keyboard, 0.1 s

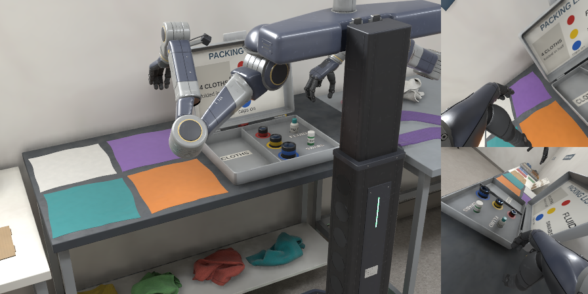R 343 803 1983, -1 100 -1, -94 -2 -33, 56, tips 15 11 124, 24 82 126, 6 82 125, -10 40 66, -21 39 59. L -171 631 1638, 0 100 0, 43 0 -90, 96, tips 15 12 123, 21 -106 124, 4 -106 125, -13 -107 122, -28 -104 102. Base. Camera 924, -2 45 89, 100 3 0

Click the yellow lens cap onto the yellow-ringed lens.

R> a1 f2 w18 z2 index 0 1 0 middle 0 1 0
